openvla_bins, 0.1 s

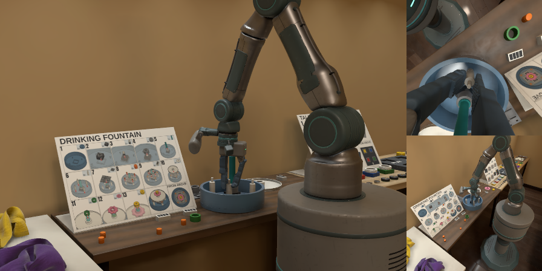R 77 164 1512, -2 99 15, -96 -7 28, 18. Base. Camera 470, -1 -99 -14

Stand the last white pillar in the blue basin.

128 129 128 128 128 128 0 128 128 128
